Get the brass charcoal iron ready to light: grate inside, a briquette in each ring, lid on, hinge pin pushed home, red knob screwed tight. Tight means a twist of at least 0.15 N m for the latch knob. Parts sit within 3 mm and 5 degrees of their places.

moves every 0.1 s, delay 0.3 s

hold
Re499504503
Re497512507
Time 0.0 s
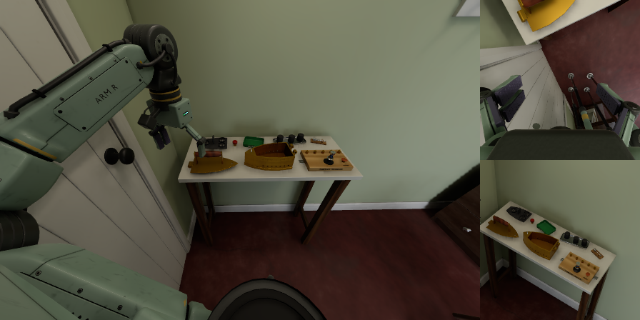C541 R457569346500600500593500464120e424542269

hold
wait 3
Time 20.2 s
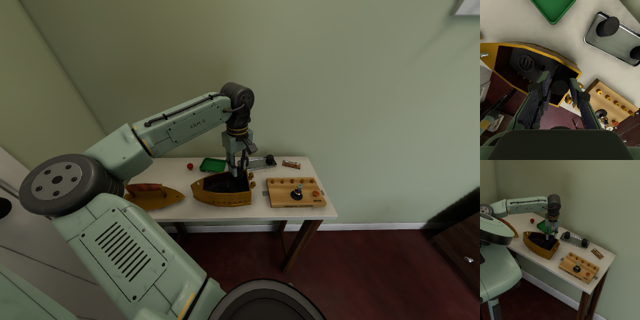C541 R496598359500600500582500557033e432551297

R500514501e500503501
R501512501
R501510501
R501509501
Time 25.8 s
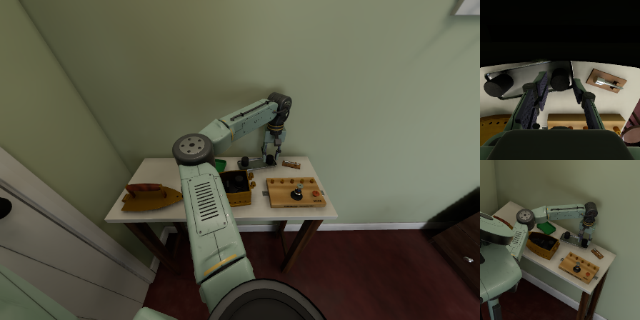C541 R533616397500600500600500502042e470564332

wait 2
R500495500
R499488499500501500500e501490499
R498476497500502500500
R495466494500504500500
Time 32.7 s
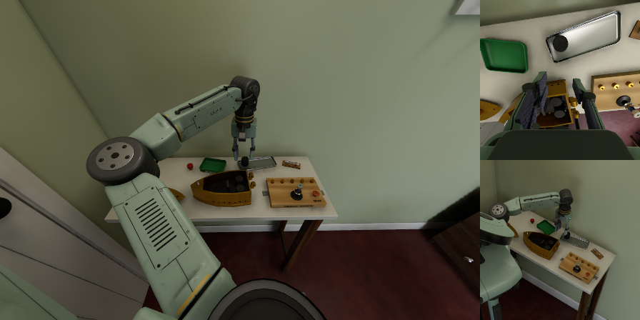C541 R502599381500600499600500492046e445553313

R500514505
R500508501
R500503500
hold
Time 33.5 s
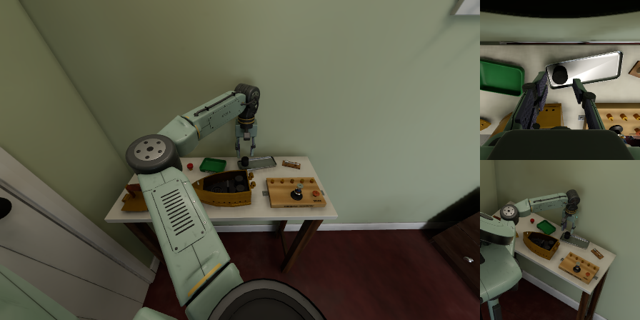C541 R504608394500600500600500502046e453557321

R500505500
R500511500
R500517500
R500518500
R500514500
R500509500
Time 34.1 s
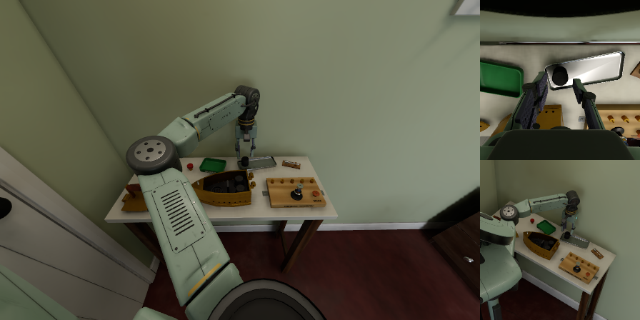C541 R504610394500600500600500502046e452559321

hold
hold
R500499500501500500482
hold
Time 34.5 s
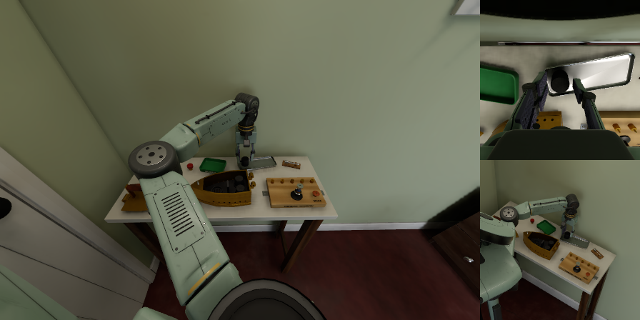C541 R504616394500600500600500502046e451562321

hold
hold
hold
hold
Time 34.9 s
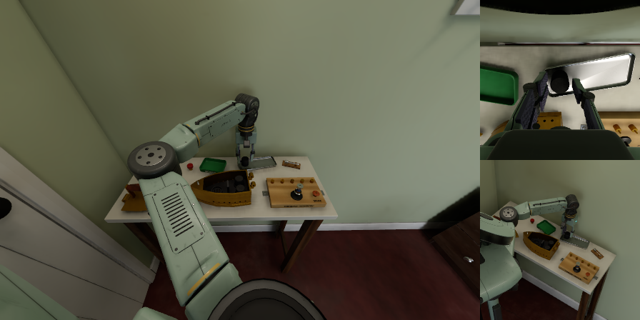C541 R504616394500600500600500502041e451562321

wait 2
R500495500500499500500
R500488499500497500500
R498477497500491500500e501485497
R496468494499485500500e500479494
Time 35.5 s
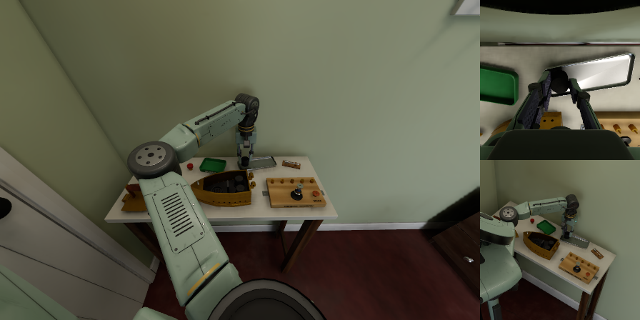C541 R504616394500600500600500502033e451562321

R491462487500478500500e494476488
R487462479500473500500e487477481
R482468472500470500500e481479475
R479473468499469500500e479480471
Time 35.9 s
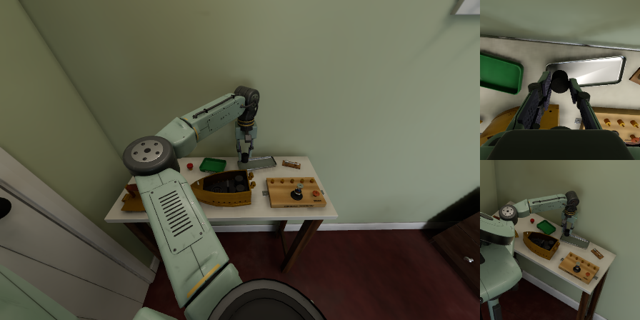C541 R503608393500600500599500513033e451557319

R477481465499469500500e477483468
R477484464499468499500e477484464
R477488463499469499500e478485462
R476490462499469500500e479488461
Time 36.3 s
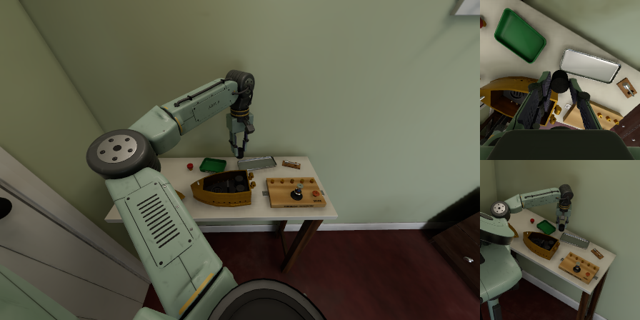C541 R497594383500600501586500551033e444548310

R474493460499469500500e476501463
R474497460499470500500e476506462
R476505463499473500500
R480513469499477500500
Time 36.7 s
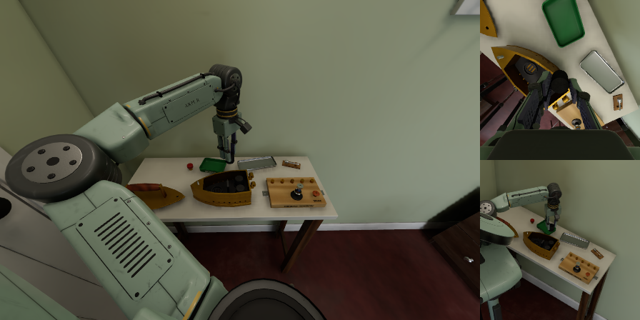C541 R488589370500600501560499580033e435542294

R487518480499485500500
R494518492499493500500
R499514498
R500508500
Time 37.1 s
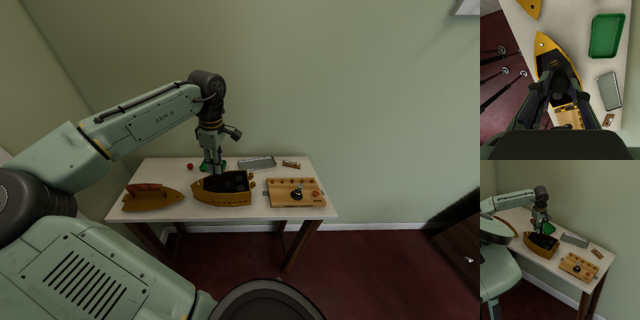C541 R478590353500600501520499598033e427544279

hold
hold
R500500500
hold
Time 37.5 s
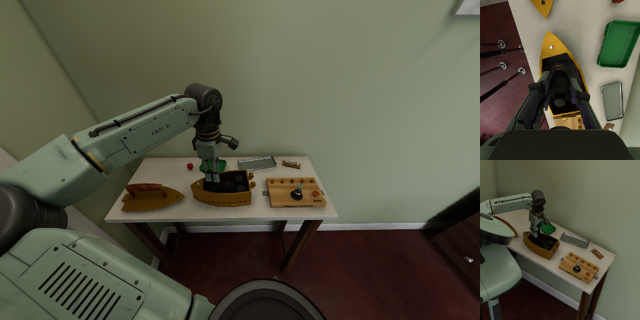C541 R476596350500600500514500599033e425546277

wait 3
R500504500
R500508500
R500512500e498503499
R500514500e498503499
R500515500e498505499
R500515500e497507499
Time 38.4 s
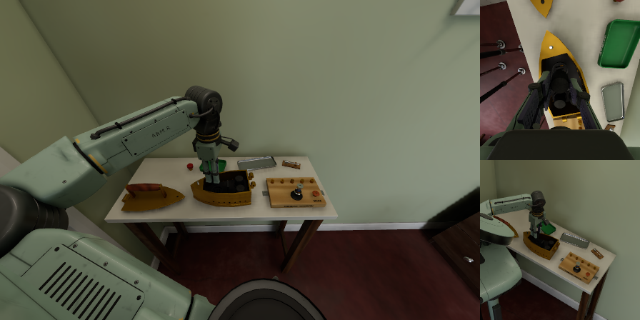C541 R476598350500600500514500599033e425547277

R500514500e498507501
R501512500e498505500
R501510500
R500508500
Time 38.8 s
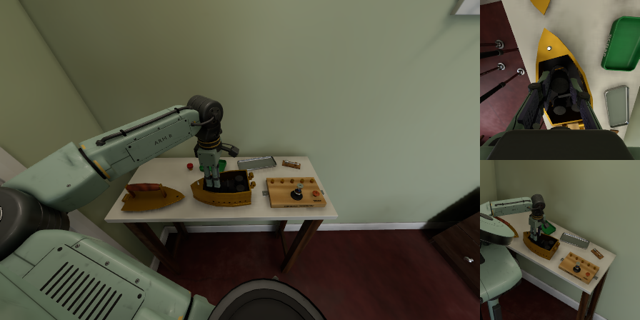C541 R476603350500600500514500599033e424549277

R499508500
R500507500
R500505500
R500504500
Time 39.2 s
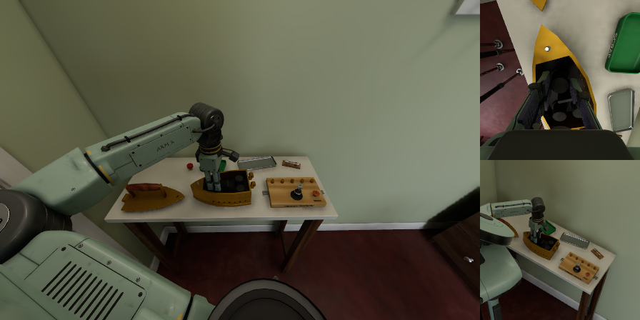C541 R476607350500600500514500599033e423550277

hold
R500501500
hold
hold
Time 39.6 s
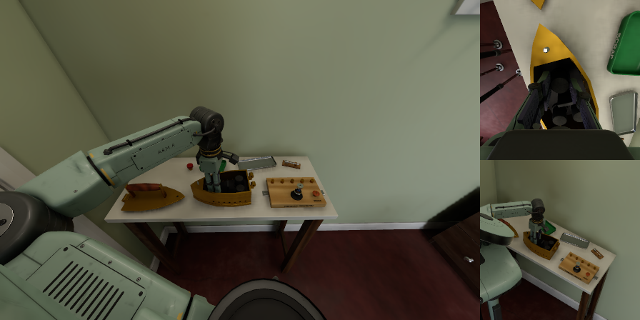C541 R476610350500600500514500599033e423552277

R500500500500500500510
R500500500500500500506
hold
hold
hold
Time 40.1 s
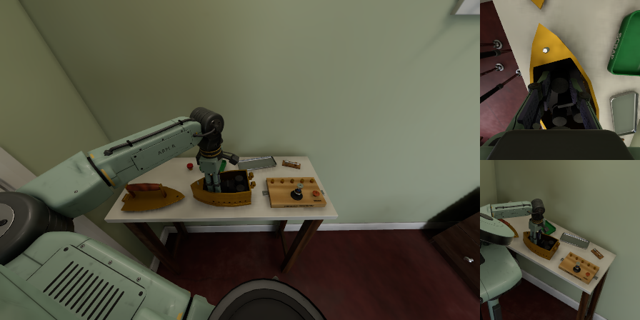C541 R476611350500600500514500599035e423552277

hold
R500495500
R500490500
R500484500
R498480500500500500511
R488477499500499500500
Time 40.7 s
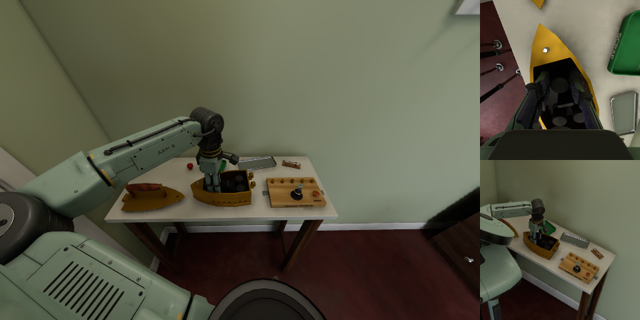C541 R476610350500600500514500599039e423552277

R476475498500498500500e498490484
R461479497500497500500e495494477
R451484497500496500500e494498475
R446491496500496500500e493504475
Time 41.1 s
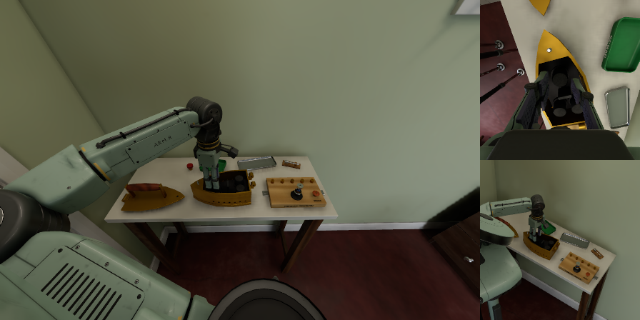C541 R476604350500600500514500599041e424549276

R444492496500496500500e494504477
R444493495500495500500e495504480
R446494496500495500500e497503484
R445496496500496501500e498502488
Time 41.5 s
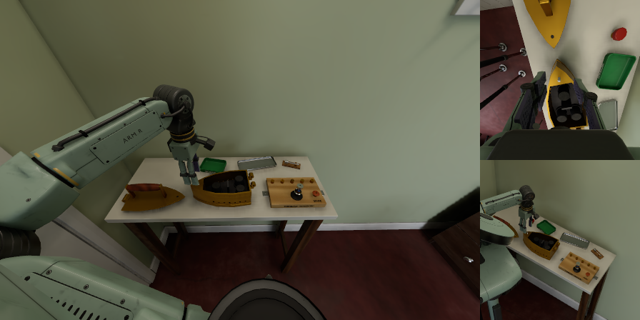C541 R456596349500600500509500600050e421548266

R445497496500496501500e498503490
R448500496500496501500e498504493
R454504496500496501500e498505495
R469510498
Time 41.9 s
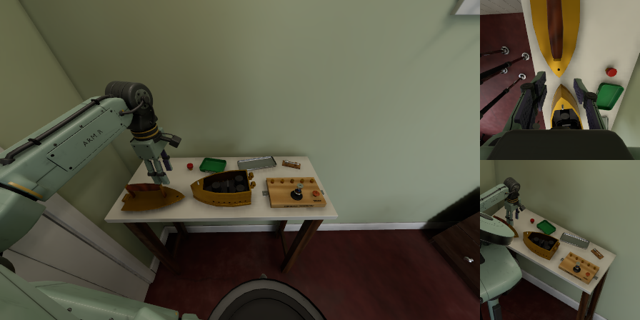C541 R433593347501600500502500600050e420550259

R484514500
R494512500
R499507500
R501503500
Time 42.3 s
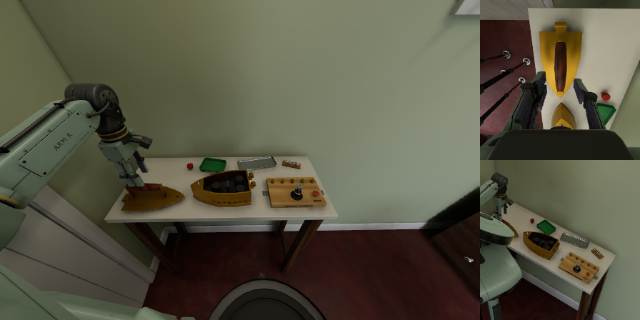C541 R415594345501600500498500600050e419552257

hold
hold
hold
hold
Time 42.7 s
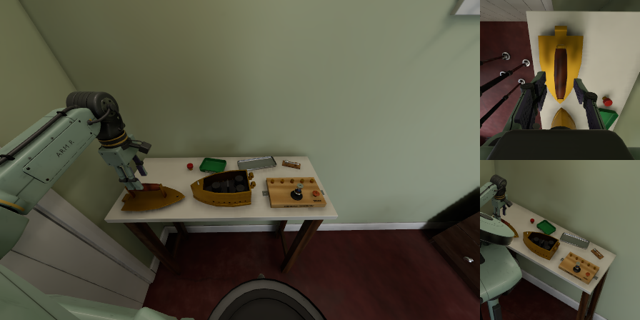C541 R413598345500600500498500600050e418554257

R500504500
R500510501
R499518501
R499523501
R500521500e498508498
R500517500
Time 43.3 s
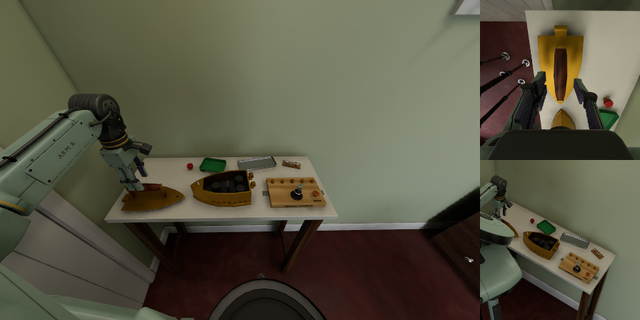C541 R413600345500600500498500600050e418555257

R500510500
R500506500
hold
hold
